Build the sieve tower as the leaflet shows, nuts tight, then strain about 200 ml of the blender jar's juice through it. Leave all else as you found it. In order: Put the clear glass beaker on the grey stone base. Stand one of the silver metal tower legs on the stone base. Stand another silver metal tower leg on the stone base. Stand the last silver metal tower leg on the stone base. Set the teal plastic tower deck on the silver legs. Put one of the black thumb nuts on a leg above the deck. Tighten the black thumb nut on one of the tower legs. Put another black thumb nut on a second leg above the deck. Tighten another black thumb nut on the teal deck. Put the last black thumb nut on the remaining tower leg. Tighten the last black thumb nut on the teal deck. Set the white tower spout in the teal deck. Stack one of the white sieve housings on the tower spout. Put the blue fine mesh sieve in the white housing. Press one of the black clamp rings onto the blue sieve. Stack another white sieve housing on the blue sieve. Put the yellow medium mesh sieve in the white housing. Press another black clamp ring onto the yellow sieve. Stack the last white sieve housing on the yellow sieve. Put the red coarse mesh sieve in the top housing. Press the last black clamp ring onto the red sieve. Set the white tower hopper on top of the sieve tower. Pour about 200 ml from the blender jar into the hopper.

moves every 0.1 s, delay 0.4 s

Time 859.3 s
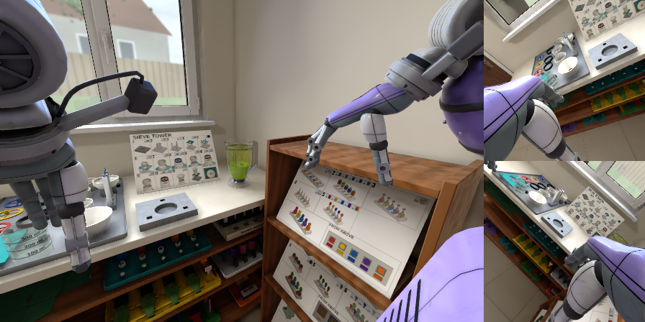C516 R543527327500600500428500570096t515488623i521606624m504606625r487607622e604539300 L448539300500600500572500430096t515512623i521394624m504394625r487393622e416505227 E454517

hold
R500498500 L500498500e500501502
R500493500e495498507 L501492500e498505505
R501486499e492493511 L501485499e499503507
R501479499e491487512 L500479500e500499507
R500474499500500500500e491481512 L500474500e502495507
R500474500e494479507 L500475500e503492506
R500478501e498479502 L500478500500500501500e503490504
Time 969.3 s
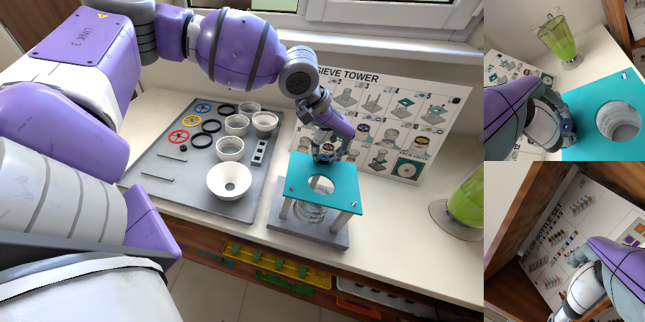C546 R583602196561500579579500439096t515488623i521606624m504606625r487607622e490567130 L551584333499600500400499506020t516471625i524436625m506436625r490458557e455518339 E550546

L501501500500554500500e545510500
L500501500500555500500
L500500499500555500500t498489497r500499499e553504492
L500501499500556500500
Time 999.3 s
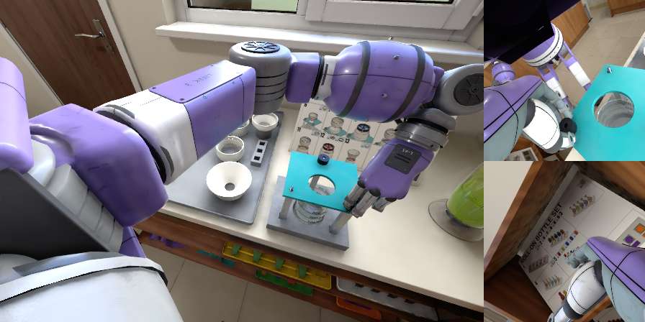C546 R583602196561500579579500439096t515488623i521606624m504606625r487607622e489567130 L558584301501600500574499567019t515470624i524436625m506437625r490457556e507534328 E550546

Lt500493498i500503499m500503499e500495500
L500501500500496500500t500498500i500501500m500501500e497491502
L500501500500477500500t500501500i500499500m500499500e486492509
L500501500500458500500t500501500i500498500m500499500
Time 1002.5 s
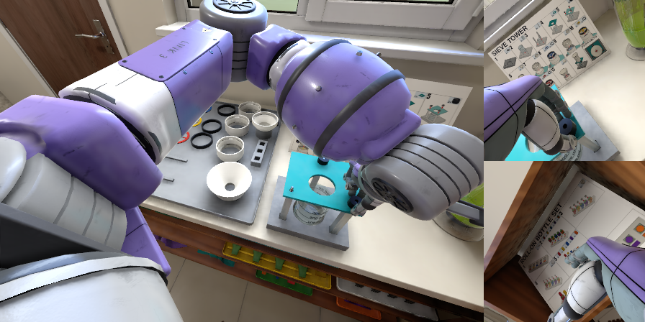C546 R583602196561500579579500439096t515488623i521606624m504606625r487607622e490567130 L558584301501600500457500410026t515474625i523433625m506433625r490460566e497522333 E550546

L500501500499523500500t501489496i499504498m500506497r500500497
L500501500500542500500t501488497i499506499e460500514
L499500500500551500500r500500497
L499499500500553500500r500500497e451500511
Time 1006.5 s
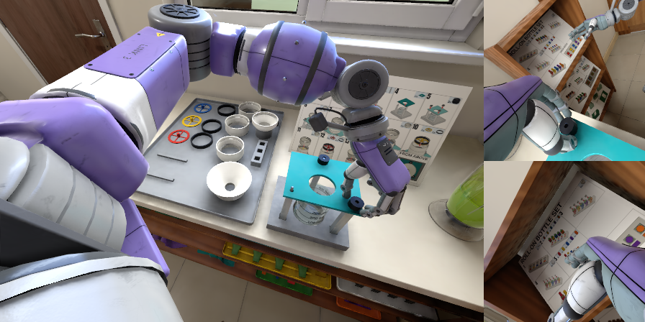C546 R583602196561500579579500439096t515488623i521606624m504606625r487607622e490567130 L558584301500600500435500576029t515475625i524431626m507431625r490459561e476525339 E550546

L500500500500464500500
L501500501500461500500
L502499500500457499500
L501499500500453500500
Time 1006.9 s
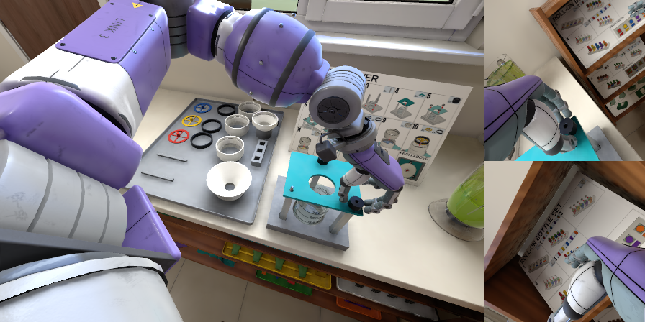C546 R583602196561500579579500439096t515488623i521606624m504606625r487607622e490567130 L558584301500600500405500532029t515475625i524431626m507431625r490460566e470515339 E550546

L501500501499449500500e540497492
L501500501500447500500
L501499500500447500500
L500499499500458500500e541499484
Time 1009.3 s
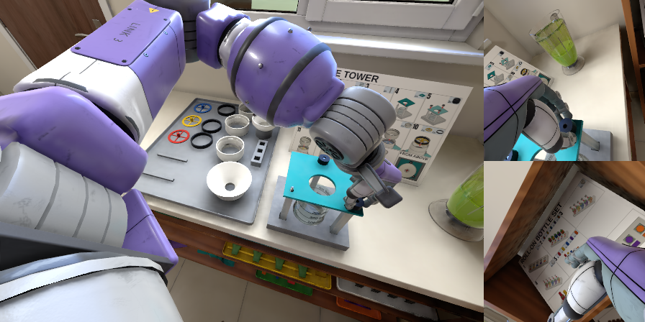C546 R583602196561500579579500439096t515488623i521606624m504606625r487607622e490567130 L558584301500600500402500478020t516471624i524436625m506436625r490460560e476516338 E550546

L500500501500535499500
L500500500500536500500r500499499
L500500499500539500500
L500500499500543500500e525519499
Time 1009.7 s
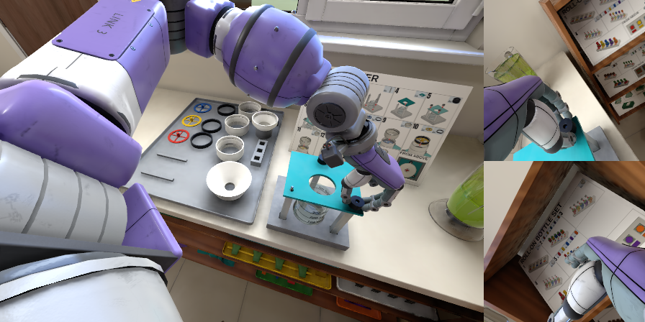C546 R583602196561500579579500439096t515488623i521606624m504606625r487607622e489567130 L558583301500600500406500534019t515471624i524436625m506436625r490458557e470513338 E550546

L500500500500549499500
L500500499500554499500e543511491
L500500499501554500500
L500500499501553500500
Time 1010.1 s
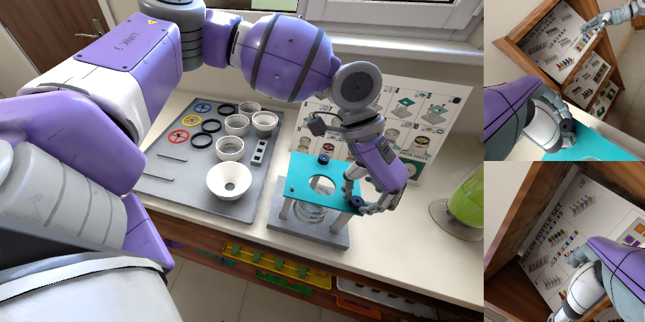C546 R583602196561500579579500439096t515488623i521606624m504606625r487607622e489567130 L558583301500600500437500578019t515470624i524436625m506436625r490457556e474520339 E550546

L500500500501554500500e547502480
L500500500501554500500
L500500500502551500500e535497479
L500500500502532500500
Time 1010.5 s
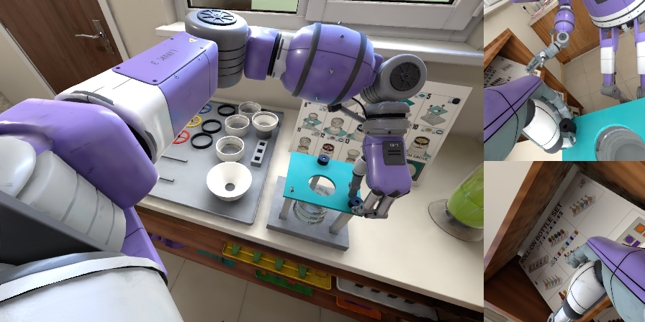C546 R583602196561500579579500439096t515488623i521606624m504606625r487607622e490567130 L558584301501600499510501600019t515470624i524436625m506436625r490457556e490526336 E550546

hold
hold
Lt498489497m500505498
Lt499492498i500504499m500504498
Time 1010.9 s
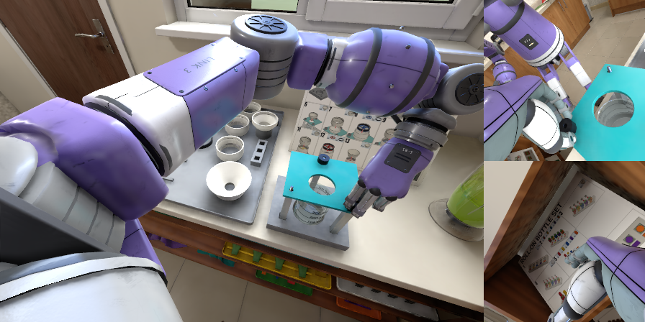C546 R582602196561500579579500439096t515488623i521606624m504606625r487607622e489567130 L558583301501600499574500567019t516470624i524436625m506436625r490457556e507526328 E550546

Lt500497500i500502500m500501500
L500500500500496500500t500501500i500499500m500499500
L500500500500477500500t500501500i500499500m500499500
L500500500500458500500t500502500i500498500m500498500e472500517
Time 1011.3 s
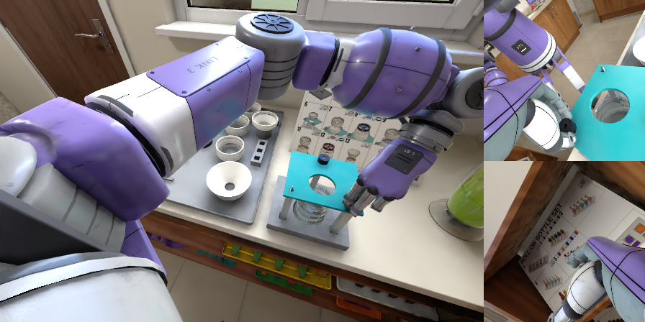C546 R583602196561500579579500439096t515488623i521606624m504606625r487607622e489567130 L558583301501600500577500564019t515470624i524436625m506436625r490457556e509526326 E550546

L500500501499448500500t500502500i500497500m500497500
L500500501499446500500e457496520
L500501500499445500500m500498500r500501503
L500499500499446500500t500501500i500499500r500501505
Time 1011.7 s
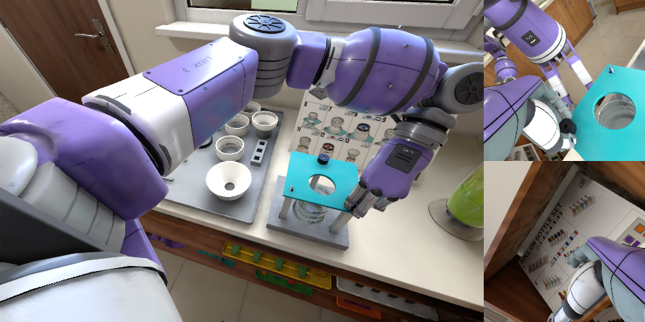C546 R582602196561500579579500439096t515488623i521606624m504606625r487607622e489567130 L558583301501600500561499580023t515473625i524435625m506434625r490457556e507526328 E550546

L499500500499446500500r500501506e455488511
L500499500499448499500i500499500r500501506
Re500500499 L500499500499454499500r500501505e470478502
L500500500499462499500
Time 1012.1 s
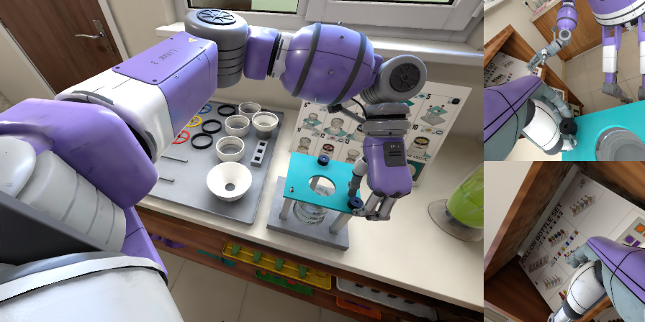C546 R583603196561500579579500439096t515488623i521606624m504606625r487607622e490567130 L558584301500600501486500599027t515474624i524432625m506432625r490458557e490526336 E550546

L500500500500465500500e493469494
L500500500500467500500r500500501
L499499499499469500500e497488497
L499500498499470500500e495512504
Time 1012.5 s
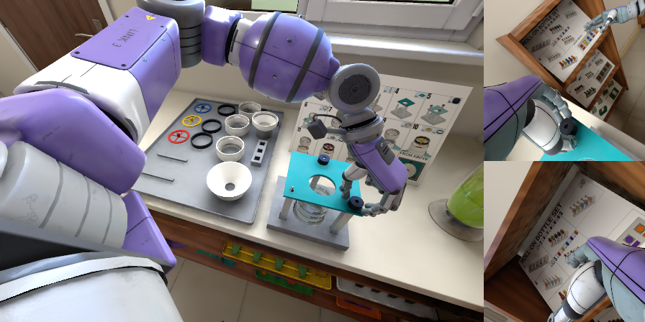C546 R583602196561500579579500439096t515488623i521606624m504606625r487607622e490567130 L558584301501600500424500565028t515475624i524431625m506431625r490459565e474518339 E550546

L500501500500465501500e500527507
L501500501500457500500
L502499502500451499500
L502499500500448499500
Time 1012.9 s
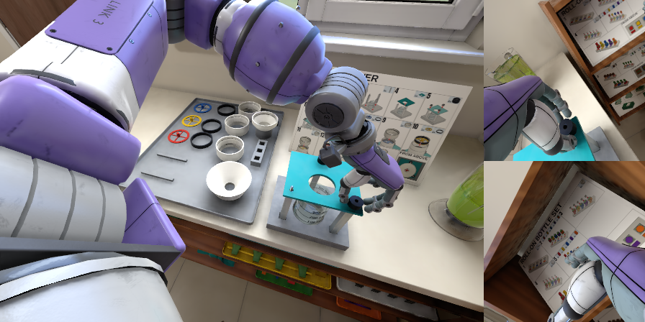C546 R583602196561500579579500439096t515488623i521606624m504606625r487607622e490567130 L558584301500600500403501524029t515475624i524431625m506431625r490459566e471509337 E550546

L501500500500446500500e550500488
L501500500500446501500e554496483
Re501500500 L501500500500455501500e546492481
L500500499501475501500
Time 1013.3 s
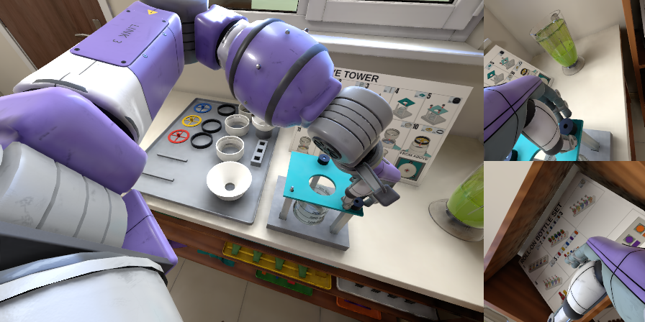C546 R583602196561500579579500439096t515488623i521606624m504606625r487607622e490567130 L558584301501600499408500460029t515475624i524431625m506431625r490459566e476517339 E550546

hold
hold
L500501501500500500500
hold
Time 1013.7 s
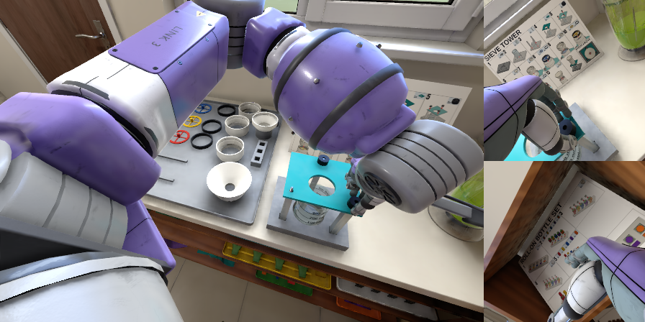C546 R583602196561500579579500439096t515488623i521606624m504606625r487607622e490567130 L558584301501600499455500411029t515475624i524431625m506431625r490459566e495516333 E550546

L500500500
Lt500495500i500505500m500505500
L500500500500501500500
Lt500495500i500505500m500505500
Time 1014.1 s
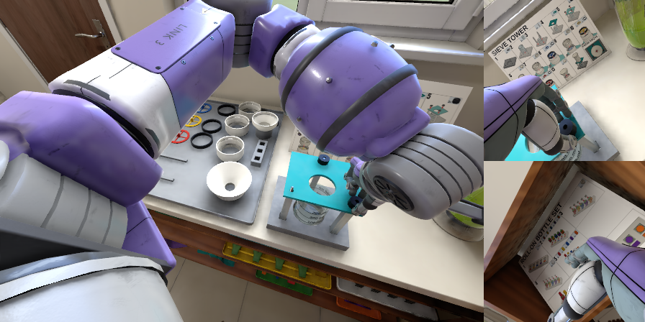C546 R583602196561500579579500439096t515488623i521606624m504606625r487607622e490567130 L558584301501600500457500409029t515475624i524431625m506431625r490459566e498515332 E550546

L500500500500502500500t500501500i500505500m500501500
Lt500501500i500506500
L500500500500502500500t500495499i499501499m500502499
L500500500500509500500t501489498i499501499m500504499r500500498
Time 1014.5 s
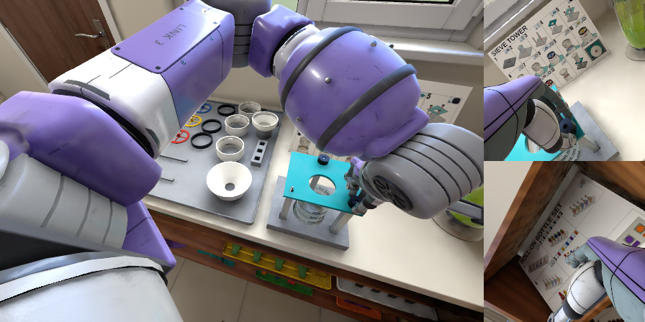C546 R583602196561500579579500439096t515488623i521606624m504606625r487607622e490567130 L558584301501600500457500410022t515472625i524435625m506435626r490459566e498515332 E550546

L500501500500529500500t501491498i499500499m500503499r500500497
L500501500500546500500t500492498i500503499m500504499e456500516
L499500500500552500500t500492498i499504499r500500497
L499500500500552500500t499491498i499505499m500505498r500500497e453502511
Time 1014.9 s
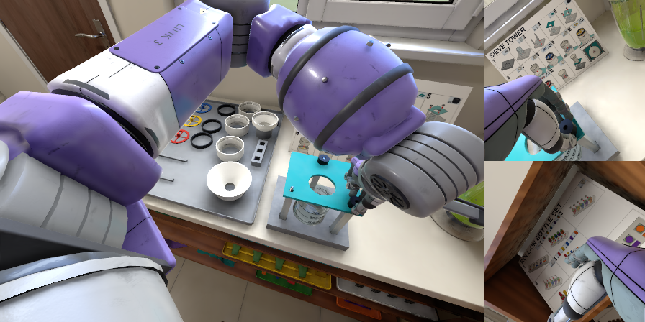C546 R583602196561500579579500439096t515488623i521606624m504606625r487607622e490567130 L558584301501600500453500411021t515473625i524438626m506436625r490459566e497515332 E550546

L500500500500549499500t499490497
L500501500500546499500t499489497i499506499m500506498r500500497e476491501
L500501500499540500500t500488497
L500500501499535500500r500499497
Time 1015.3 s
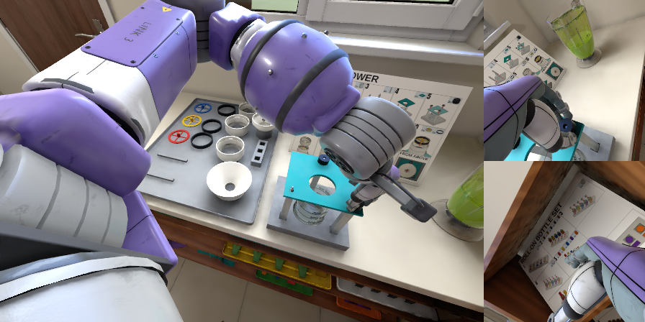C546 R583602196561500579579500439096t515488623i521606624m504606625r487607622e490567130 L558584301500600500409500457020t516471625i524436625m506436626r490459562e482516337 E550546

L501500501500534499500i500505498
L501500501501534499500e505507501
L501500500500535500500r500499499
L500500499500537500500
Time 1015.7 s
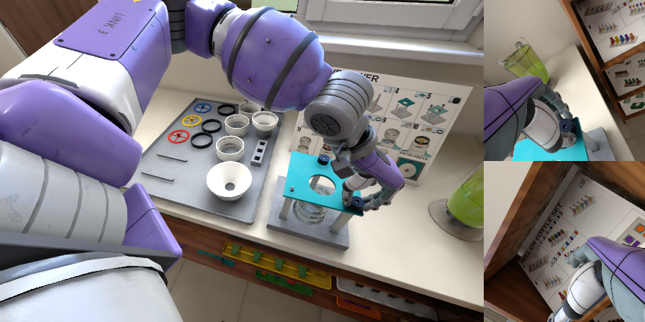C546 R583602196561500579579500439096t515488623i521606624m504606625r487607622e490567130 L558584301500600500402500520019t515471624i523437626m506436625r490459559e471513338 E550546

L500500499500542500500
L500500500500548499500e530518497
L500500499500552499500
L500500499501553500500e546509488
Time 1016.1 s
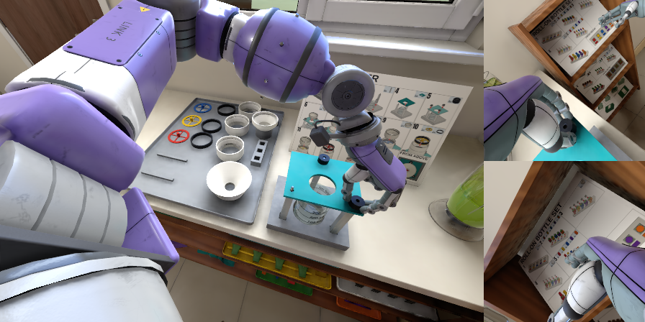C546 R583602196561500579579500439096t515488623i521606624m504606625r487607622e490567130 L558584301500600500424500565019t516471625i524437625m506436625r490458557e472516339 E550546

L501501499501553500500
L501500499501555500500e548502480
L500500499501554500500
L500500500502553500500e540497477
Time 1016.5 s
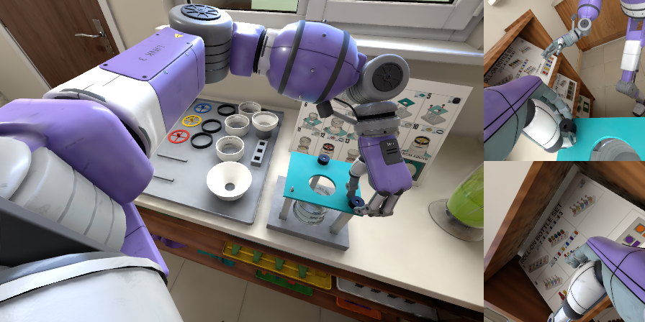C546 R583602196561500579579500439096t515488623i521606624m504606625r487607622e490567130 L558584301501600499484501599019t516471625i524437625m506436625r490458556e484525338 E550546

L500500500502538500500
L500500500502518501500
hold
Lt498489497r500499499
